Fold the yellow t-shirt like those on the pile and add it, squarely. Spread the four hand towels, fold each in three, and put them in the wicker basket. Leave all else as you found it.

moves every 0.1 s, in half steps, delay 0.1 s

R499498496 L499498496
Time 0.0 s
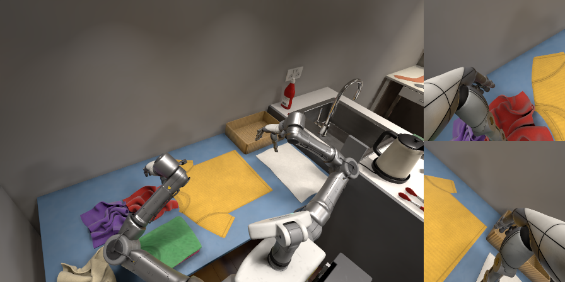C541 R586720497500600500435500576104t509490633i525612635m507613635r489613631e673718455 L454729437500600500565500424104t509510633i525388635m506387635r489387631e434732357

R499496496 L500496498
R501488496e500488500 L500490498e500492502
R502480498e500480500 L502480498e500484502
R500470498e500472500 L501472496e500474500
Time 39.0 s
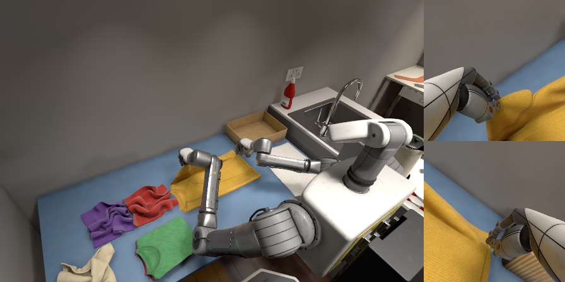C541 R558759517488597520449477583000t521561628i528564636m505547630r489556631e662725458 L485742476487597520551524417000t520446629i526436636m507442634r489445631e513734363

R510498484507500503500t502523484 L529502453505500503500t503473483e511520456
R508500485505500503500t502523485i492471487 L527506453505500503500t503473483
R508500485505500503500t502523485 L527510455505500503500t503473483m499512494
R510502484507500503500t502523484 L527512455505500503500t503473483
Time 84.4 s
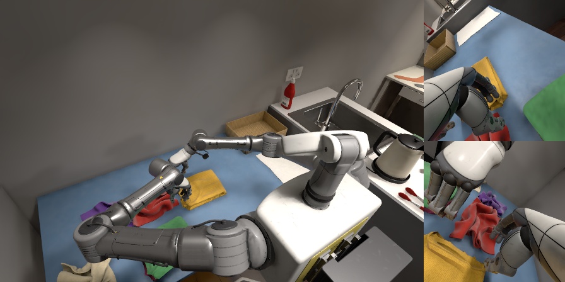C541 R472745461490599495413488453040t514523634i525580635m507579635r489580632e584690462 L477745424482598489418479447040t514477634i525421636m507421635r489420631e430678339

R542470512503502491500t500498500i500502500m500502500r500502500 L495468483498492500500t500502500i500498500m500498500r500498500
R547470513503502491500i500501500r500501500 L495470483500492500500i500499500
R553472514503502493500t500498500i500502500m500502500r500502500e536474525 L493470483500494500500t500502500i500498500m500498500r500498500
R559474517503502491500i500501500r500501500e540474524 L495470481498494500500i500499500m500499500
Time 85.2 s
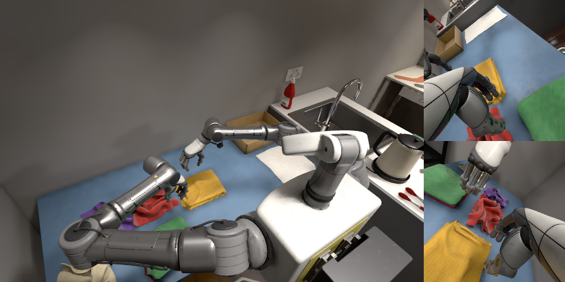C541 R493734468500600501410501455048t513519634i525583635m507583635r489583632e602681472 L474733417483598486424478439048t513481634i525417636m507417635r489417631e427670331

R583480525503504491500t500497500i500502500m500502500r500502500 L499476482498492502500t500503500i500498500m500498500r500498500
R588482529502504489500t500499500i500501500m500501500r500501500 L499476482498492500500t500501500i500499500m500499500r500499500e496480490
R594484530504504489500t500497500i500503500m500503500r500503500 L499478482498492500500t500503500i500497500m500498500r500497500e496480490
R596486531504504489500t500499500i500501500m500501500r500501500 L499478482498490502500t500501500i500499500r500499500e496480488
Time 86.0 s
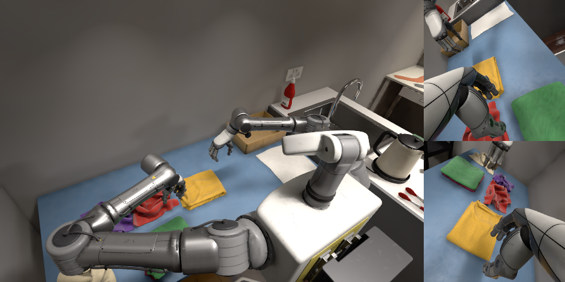C541 R534728481514599506408515463056t513515634i525587635m507587635r489588631e637671476 L473723409482597482432475431056t513485634i525413636m507413635r489412631e425661324

R536498512 L499496494
R513498504 L499498496
R502500500500500498500
hold
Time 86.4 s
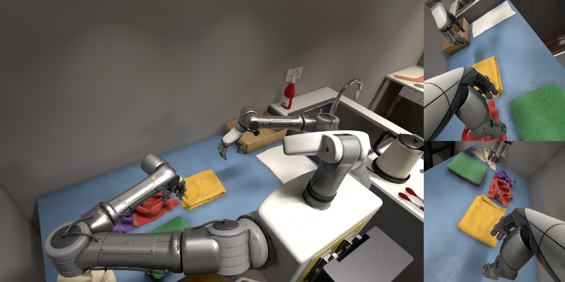C541 R540727484516599506408517464059t512513634i525589635m507588635r489589631e641670475 L473723408483597481434474430059t512487634i525411636m507412635r489411631e425661323

hold
hold
R501502496 L489496498500494500500
R499506496498498502500 L473494496502486500500
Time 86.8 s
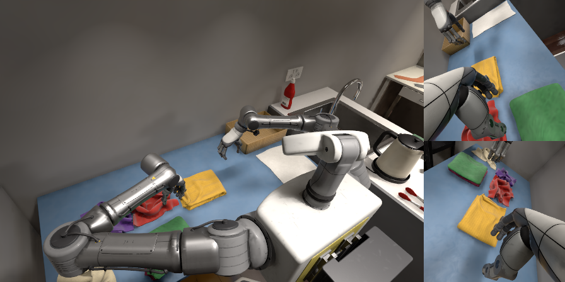C541 R540727484516598506408517464059t512513634i525589635m507588635r489589631e640670475 L473723408483597481434474430060t512487634i525411636m507412635r489411631e425661323

R497510494499496506500 L456490493504478499500
R495512495499496506500 L444488493506472497500
R493514493497496507500 L440488493506468497500
R493516493497496507500 L440490493506468497500
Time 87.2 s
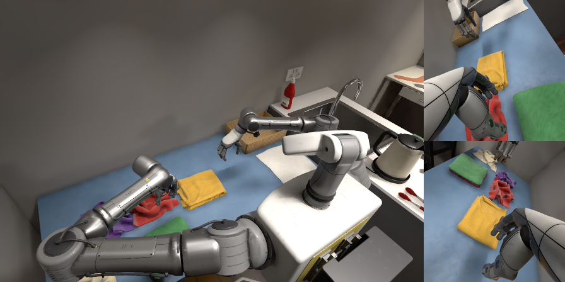C541 R539730483513599505409514462059t512513634i525589635m507588635r489589631e640673475 L463721407488597481447477418060t512487634i525411636m507412635r489411631e425657314

R495518493497498509500 L441490495506468499500
R495518495497498509500 L443490495506468499500
R495516495497496507500 L445490497508468499500
R495516493499496506500 L447492496508470499500
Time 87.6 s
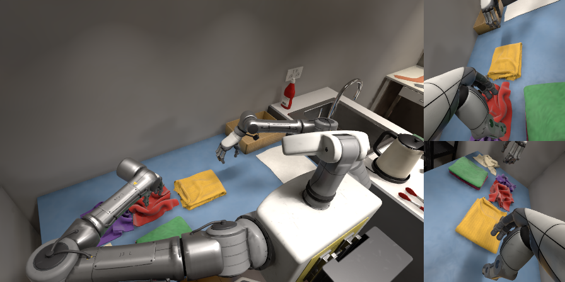C541 R538734482508600503409509460059t512513634i525589635m507588635r489590631e641676474 L452719406493598482465481408060t512487634i525411636m507412635r489410631e426654307

R495516493499498506500e496508499 L447492496508470499500
R495516493497498507500 L447492496508468499500
R493516493497498507500 L447494498508468501500
R493518493497498507500 L451496500508470501500
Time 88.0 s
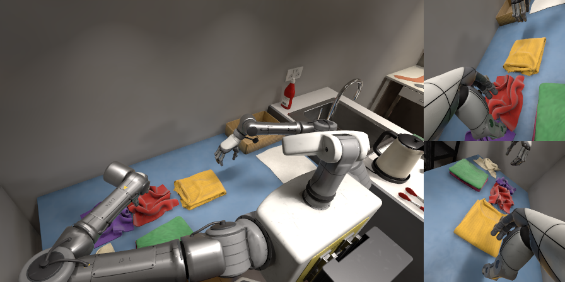C541 R536737481504600502409504458059t512513634i525589635m507588635r489590631e641678473 L441718406498599487486487402060t512487634i525411636m507412635r489410631e427651301

R493516493497498507500 L452496502508470501500
R495518493497498507500 L454498501510470500500
R495518493497498507500 L454498501511470502500
R493516493497498507500 L456498503511470502500
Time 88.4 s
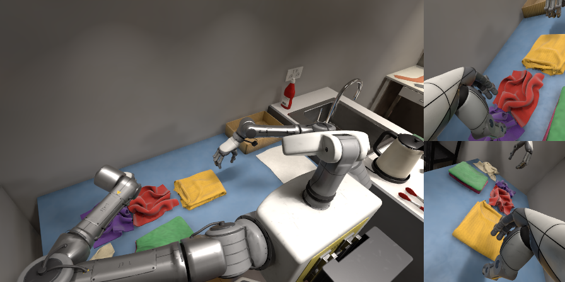C541 R533742479499600499410498456059t512513634i525589635m507588635r489590631e640682472 L429718407501600494512494401060t512487634i525411636m507412635r489410631e428651296

R493516493499498506500 L456498503511468504500
R493518491499498506500 L458498503511468504500
R493518491497498507500 L460498504511470504500
R493516491 L460498506511470506500
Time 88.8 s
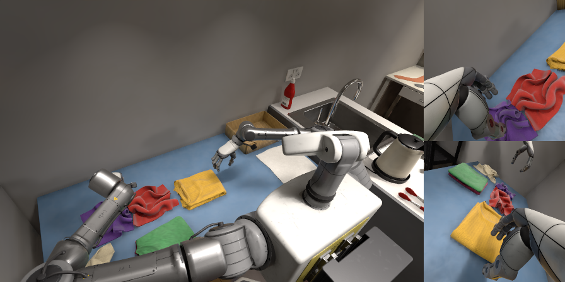C541 R531745478495600498411494455059t512513634i525589635m507588635r489590631e639685471 L420717408500600500531500405060t512487634i525411636m507412635r489410631e428653295

R493518491497498505500 L460498506511470506500
R493518491497498507500 L460500506511470506500
R493518493497500507500 L461498508511470508500
R493516493499500504500 L465500508509472509500e500534512
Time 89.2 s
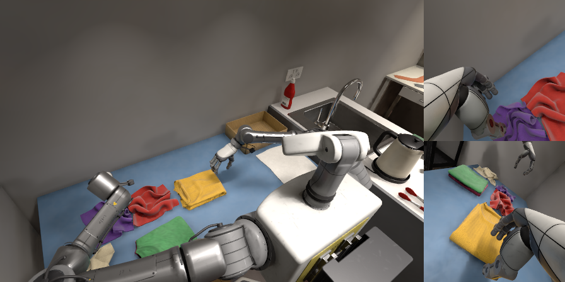C541 R529749476491599495412490454059t512513634i525589635m507588635r489590631e638689470 L410717409496600508551509415060t512487634i525411636m507412635r489410631e429658295

R495514493499500504500 L473498506507478509500e499524516
R495510495 L483498505507484507500e500524512
R499504496 L492498503505490503500
hold
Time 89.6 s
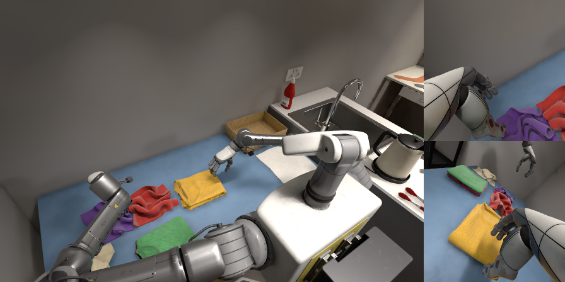C541 R527753475488599494412487454059t512513634i525589635m507588635r489590631e637691469 L404717411489599513564517425060t512487634i525411636m507412635r489410631e429663296

hold
hold
R502496500502506498500 L500498498
R500494498503514493500i500499500r500499500 L493500497500500502500
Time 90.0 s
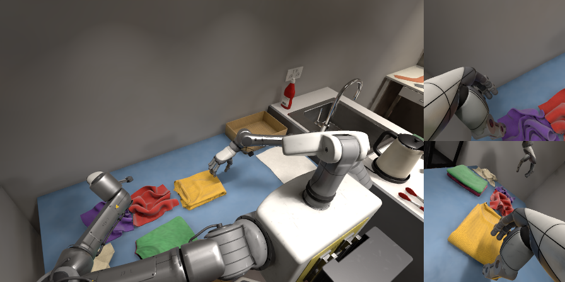C541 R527753475488599494412487454059t512513634i525589635m507588635r489590631e637692468 L403718411488598513565518426060t512487634i525411636m507412635r489410631e429664296

R500492498504524489500 L489504496500498502500
R499492496506530485500t500501500 L485506496502496502500
R497492496505532483500 L485506496
R497494496505534481500 L483504495503498504500
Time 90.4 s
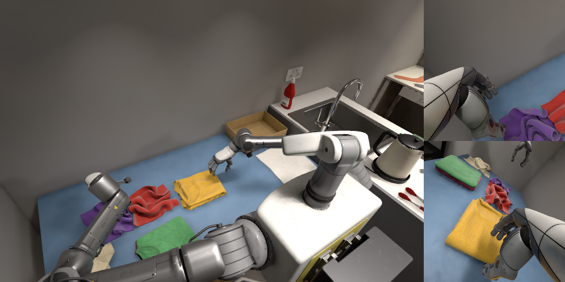C541 R527751475497600499404497471059t512513634i525588635m507588635r489589631e637691469 L400719411487598514566519428060t512487634i525411636m507412635r489410631e429666296

R498494498505534483500 L483504495503496504500
R500492500503534483500 L483506495503496504500
R500492498501534484500 L485506496
R498494498499534484500t500501500 L483506497502498502500
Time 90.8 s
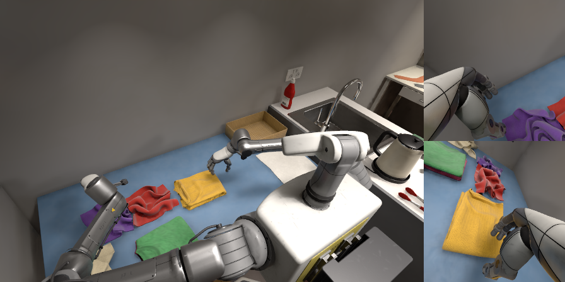C541 R527751475509600500401509493058t513514634i525588635m507588635r489589631e635692469 L396720410485598515568521429060t512487634i525411636m507412635r489410631e429667296

R498496500500534486500m500499500 L483506497503496504500
R500496500500534486500 L483506495503496504500
R500494500498534488500 L485506494503496504500
R500494500498534488500r500499500 L485504496
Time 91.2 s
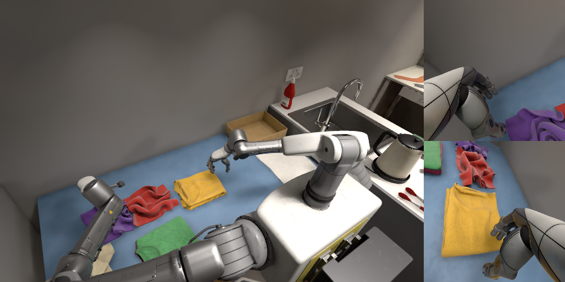C541 R527750475520598495404521521057t513514634i525588635m507588635r489589631e629694469 L391722409483597516569523431060t512487634i525411636m507412635r489410631e430669295

R500496500496534490500i500499500 L485504496502496502500
R500498502497534492500 L483504497503496504500
R502498502497534492500 L483506497503496504500
R502498500497534494500r500499500 L483506497503496504500
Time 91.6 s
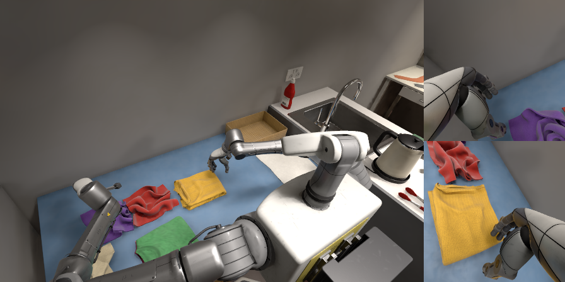C541 R526749475524596487414528543057t513514634i525587635m507587635r489588631e625696468 L388724409481597517570526433060t512487634i525411636m507412635r489410631e430671295

R502498500499536496500t500501500i500499500m500499500 L485506496
R502498500500536498500 L485506494503498504500
R502498500500536498500 L483504495503496504500
R504500499500536498500 L483504495503496504500
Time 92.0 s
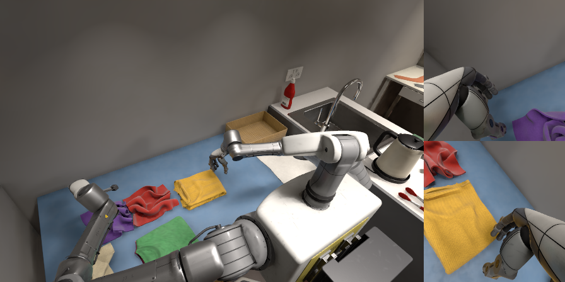C541 R526749475523595480427530562056t513515634i525587636m507587635r489587632e623698467 L384725408479596518571528435060t512487634i525411636m507412635r489410631e430673295

R502500500498534498500 L483504497503496504500
R502500500498536498500 L485506496503496504500
R502500500500536498500m500499500e485508494 L483506497503496504500e501508506
R504500499500536500500r500499500 L483506495503496504500
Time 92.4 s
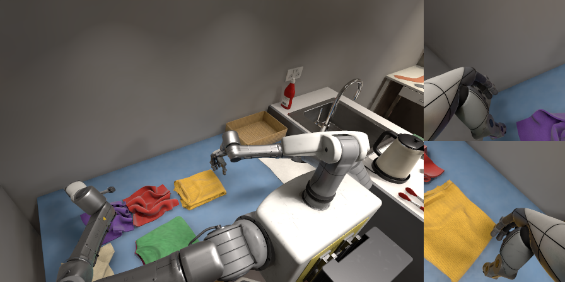C541 R526749475518595473446532578055t513515634i525587636m507587635r489587632e621701465 L380727408476595519572530438060t512487634i525411636m507412635r489410631e431675296

R504500499500536500500t500501500i500499500 L483504495503496504500
R504502499498536498500 L485504496504496501500
R502502500498536498500 L483504497505496503500
R502502498500536500500t500501500 L483506495
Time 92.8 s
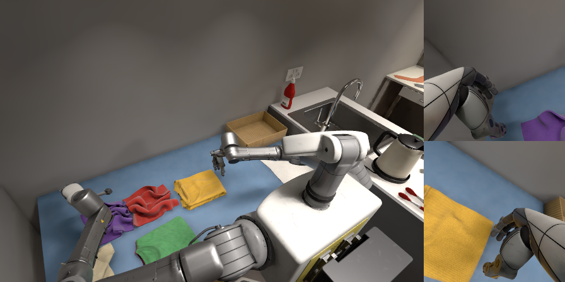C541 R526750474509594468472534590054t513516634i525586636m507586635r489586632e617705462 L375729407474594521573533441060t512487634i525411636m507412635r489410631e432678296

R504502497500538500500 L485506496501496504500
R504502497500538500500 L485504496503496504500
R504502499500536500500 L485504496503496504500
R502502500500536500500r500499500e480510491 L483506497503496504500
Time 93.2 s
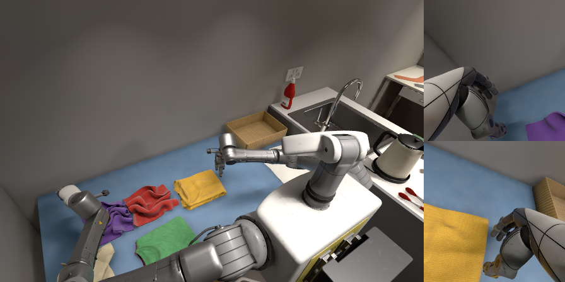C541 R526750474501594466495534594053t513516634i525586636m507586635r489586632e615708460 L371730406472594521574535443060t512487634i525411636m507412635r489410631e432680297

R502504498500536498500i500499500m500499500 L483506497503496504500
R504504497500536498500e482500499 L483506497503496504500
R503502495500534500500e487490506 L485504496503496504500
R504502497500534500500e489484510 L485504496503496504500
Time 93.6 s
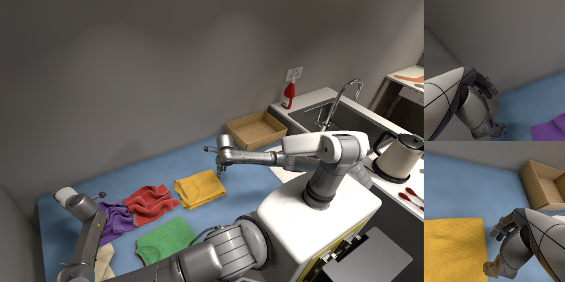C541 R525751474492594467520534592053t513516634i525585636m507585635r489586632e612710458 L367732406469593522575538446060t512487634i525411636m507412635r489410631e433683298

R504504497502536500500t500501500e485484510 L485504496503496504500
R502506498504536497500e483484509 L486504498503496504500
R501508496505534495500e479484507 L486506498503496504500
R501510496507534495500r500499500e475484508 L486506498503496506500
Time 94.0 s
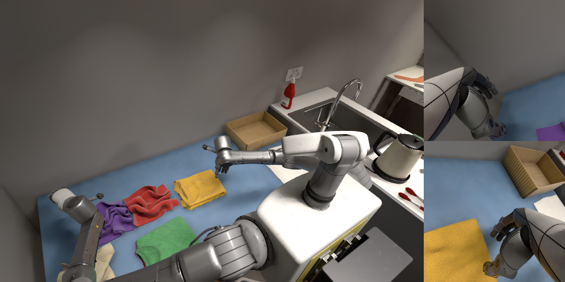C541 R525753474484594471544533584052t513517634i525585636m507585635r489585632e610707460 L363734405467592523576540448060t512487634i525411636m507412635r489410631e433686299

R501512496509534493500i500499500m500499500e473486506 L487506496
R501512496511534492500e466486503 L487504496503496504500
R501514496511534490500e461494496 L486504498503496504500
R501516496510534488500e457488499 L488506498503496504500
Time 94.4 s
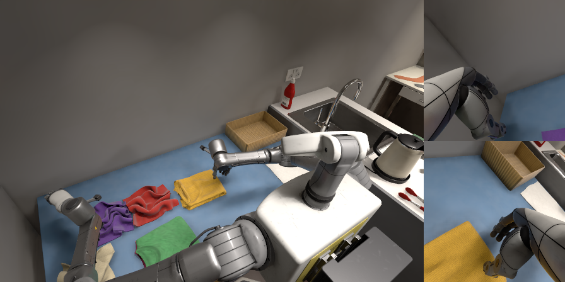C541 R525755473483597482565525572051t513517634i525584636m507584635r489585632e605704461 L359735405464590523576543451060t512487634i525411636m507412635r489410631e434689301

R499516496510534486500t500501500e452472505 L486504498503496506500
R499514496510534486500e451460510 L488504498503496506500
R499512496506528489500e457466507 L491504497501496504500
R502508498505520491500e466476503 L493502497
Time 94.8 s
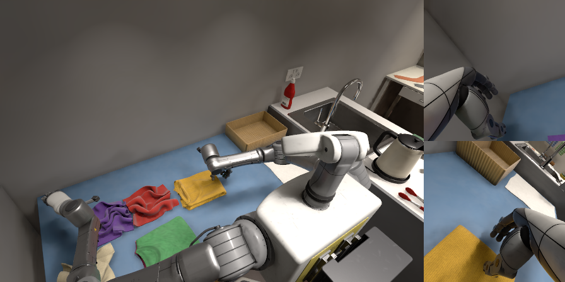C541 R524759473488599493583513554050t513518634i525584636m507584635r489585632e597699462 L356737405460589524576546454060t512487634i525411636m507412635r489410631e436692303

R502504498501510496500e480488499
hold
hold
hold
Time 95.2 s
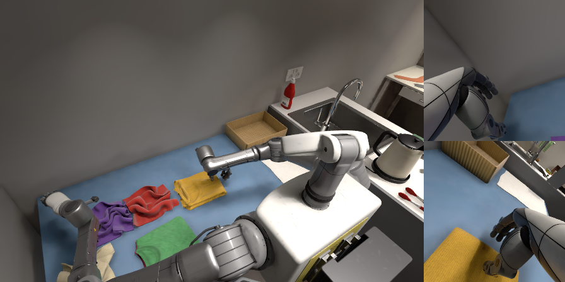C541 R524761473492600496588509546050t513518634i525584636m507584635r489585632e593696462 L355738404459588523576547455060t512487634i525411636m507412635r489410631e436693303

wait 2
R502502500 L502496500
R502508498502500498500
R502514498
R502518498502500498500
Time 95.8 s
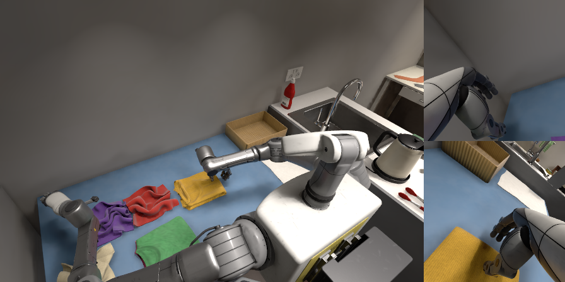C541 R524762473492600496588509547050t513518634i525584636m507584635r489585632e592697462 L355738404459588523576547455060t512487634i525411636m507412635r489410631e436693303

R502520498502500498500
R501520496502500498500
R502516498502500498500
R504512497
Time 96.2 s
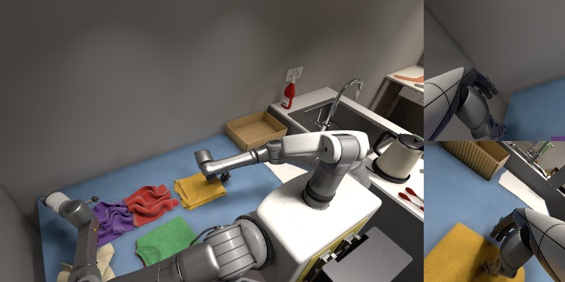C541 R524766473494600497588506547050t513518634i525584636m507584635r489585632e590699460 L355738404459588523576547455060t512487634i525411636m507412635r489410631e436693303

hold
hold
R502498500
hold
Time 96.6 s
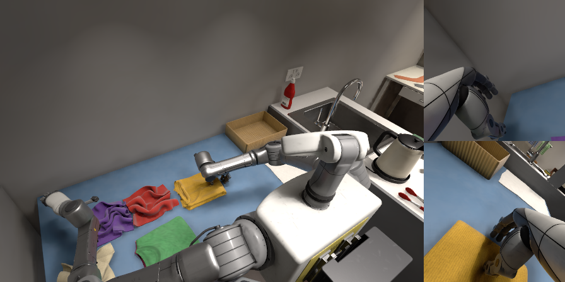C541 R524768472495600497588506547050t513518634i525584636m507584635r489585632e590699459 L355738404459588523576547455060t512487634i525411636m507412635r489410631e436693303

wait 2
R502500500
R502502500
R502504500
R502506500
R502506498
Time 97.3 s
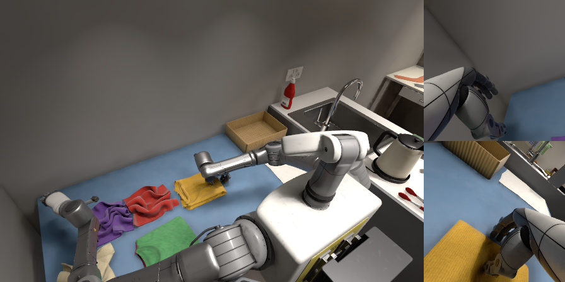C541 R524768473495600497588506547050t513518634i525584636m507584635r489585632e590700459 L355738404459588523576547455060t512487634i525411636m507412635r489410631e436693303

hold
Ri500499500r500497500
R502502498t500506500i500496500m500498500r500494500
R499502496t500501500i500498500r500499500
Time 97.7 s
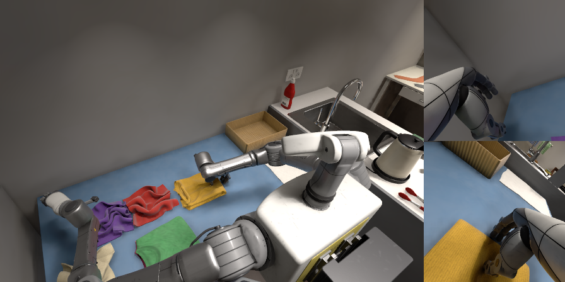C541 R524769472495600497588506547049t513519634i525584636m507584635r489584632e590700459 L355738404459588523576547455060t512487634i525411636m507412635r489410631e436693304

R497502496t500503500i500497500m500496500r500498500
R497502496t500508499i499495499m500497499r500496500
Rt501520496i499488498m500494499
R498502498t503532491i498481496m500491498r500495500
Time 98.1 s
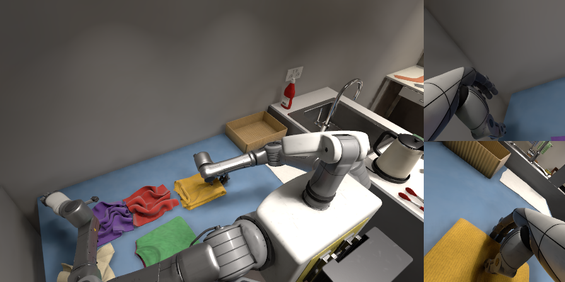C541 R523769472495600497588506547041t514522634i525580635m507580635r489580632e589700459 L355738404459588523576547455060t512487634i525411636m507412635r489410631e436693304

R498502498t503531490i499483496m500490498r500496500
R499502496t501522492i499487496m500491498r500494500
R499500496t499509498i500491498m500493499r500493500
R499500496t499506499r500494500
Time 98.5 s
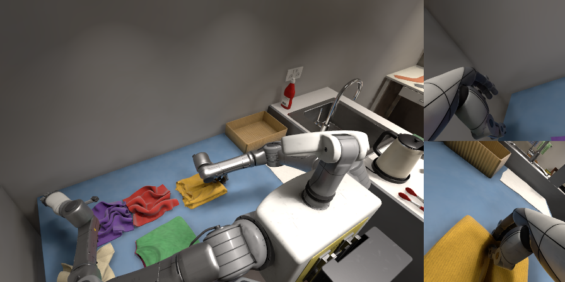C541 R522769471495600497588506547003t519548627i524566633m507570633r489574632e588700458 L355738405459588523576547455060t512487634i525411636m507412635r489410631e436693303

R497502496t499504500i500492499m500496500r500495500
R497502496t499504499i499492498m500496500r500495500
R497502496t498501500i499494498r500495500
R495502497500500500500t499504499i499492498m500496499r500496499
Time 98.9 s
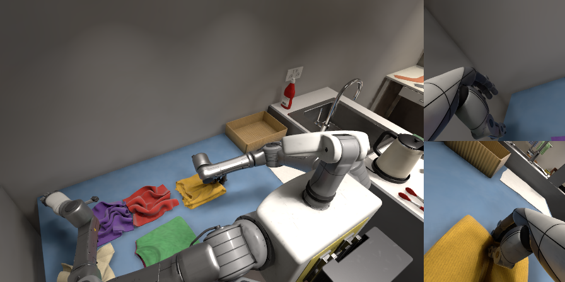C541 R521769471495600498588505547002t518548629i524565634m507567634r489567632e587700457 L355737404459588523576547455060t512487634i525411636m507412635r489410631e436693303

R495502497t499503499r500497499
R497504496t500511495i499488496m499495498
R497504496t501516493i498486495m499493498r500498500
R497504494t501518492i498484494
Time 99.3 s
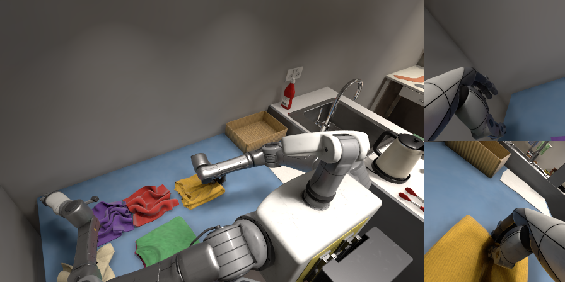C541 R520769471496600498588505547001t518547630i524564634m507565634r489564631e586700457 L355738404459588523576547455060t512487634i525411636m507412635r489410631e436693304

R497504494t501518492m500493498
R497504496t501519491i498483493m500493497r500498500
R497504496t501519491i498482493m500492497
R497504496t501519491r500498500
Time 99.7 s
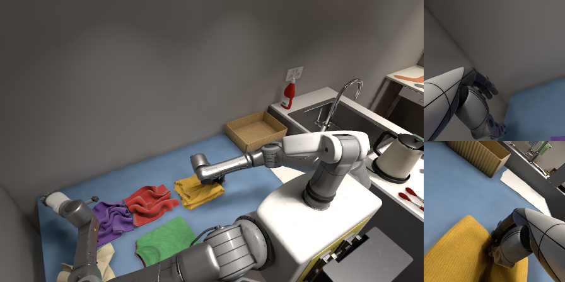C541 R520769470496600498588505547000t519548630i524565635m506564634r489562632e585700456 L355738404459588523576547455060t512487634i525411636m507412635r489410631e436693304

R499504496t501519491
Rt501519491m500492497r500498500
Rt501520491i498481493
Rt501520491
Rt501520491r500498499
R502504498t502521490i498480492m500491496
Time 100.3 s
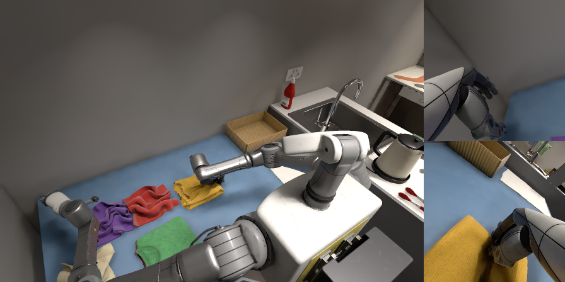C541 R519769470496600498588505547000t518548631i523565635m507563635r489560631e584700456 L355738404459588523576547455060t512487634i525411636m507412635r489410631e436693304

Rt502521490r500498499
Rt502521489
Rt502521489
Rt502521489
R501496496498500502500t502521489
R501480496495500507500t502521490
R497462496492500513500t502521490i499479492
R495450497491498518500t502521490
